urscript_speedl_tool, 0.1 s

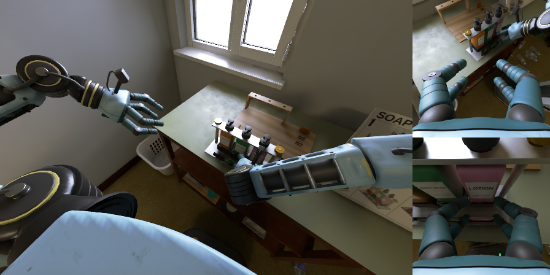R 171 471 253, 41 70 59, 82 0 -57, 41, tips 18 -29 131, 19 29 131, -19 30 131, -19 -29 131. L -147 282 304, 75 64 16, 22 -1 -98, 49, tips 18 33 131, 19 -32 131, -19 -33 131, -19 33 131. Base. Camera 533, 0 77 64, 100 0 0

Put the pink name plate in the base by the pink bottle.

speedl(in_tool([-0.016, 0.003, 0.016, 0.00, 0.00, 0.00]), a=5) # right
rq_move(159) # right
set_thumb([0.000, 0.000, 0.000]) # right
set_index([0.000, 0.000, 0.000]) # right
set_middle([0.000, 0.000, 0.000]) # right
set_ring([0.000, 0.000, 0.000]) # right
speedl(in_tool([0.000, 0.000, 0.000, 0.00, 0.00, 0.00]), a=5) # left
rq_move(140) # left
set_thumb([0.000, 0.000, 0.000]) # left
set_index([0.000, 0.000, 0.000]) # left
set_middle([0.000, 0.000, 0.000]) # left
set_ring([0.000, 0.000, 0.000]) # left
set_base([0.000, 0.000, 0.00])
